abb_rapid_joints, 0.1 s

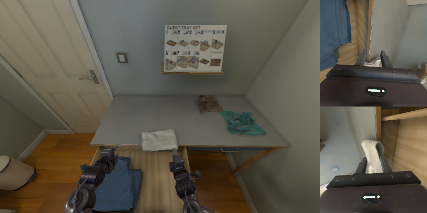R joints -5 34 -67 110 56 -27 -70, 414 -85 861, 89 10 -45, -45 0 -89, 40. L joints -38 -7 13 129 -18 -40 -86, 412 257 898, 76 -2 -65, 65 0 76, 42. Torso joints 799. Base. Head 0 43. Camera 135 0 1516, 73 0 -68, 0 -100 0
T_ROB_R: MoveAbsJ [-5.3,33.8,-66.6,110.2,55.7,-26.9,-69.9], vmax, fine, tool0;
T_ROB_R: g_MoveTo 40.1;
T_ROB_L: MoveAbsJ [-38.1,-7.3,13.2,128.8,-18.3,-39.5,-85.8], vmax, fine, tool0;
T_ROB_L: g_MoveTo 41.7;
Set_torso [799.2];
Set_base [0.0,0.0,0.0];
Set_head [0.1,43.0];

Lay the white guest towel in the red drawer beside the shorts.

T_ROB_R: MoveAbsJ [-5.3,33.2,-67.0,108.2,55.9,-24.7,-69.1], vmax, fine, tool0;
T_ROB_R: g_MoveTo 46.7;
T_ROB_L: MoveAbsJ [-42.0,-7.2,2.7,126.1,-5.9,-29.5,-94.0], vmax, fine, tool0;
T_ROB_L: g_MoveTo 52.1;
Set_base [0.0,-0.1,0.0];
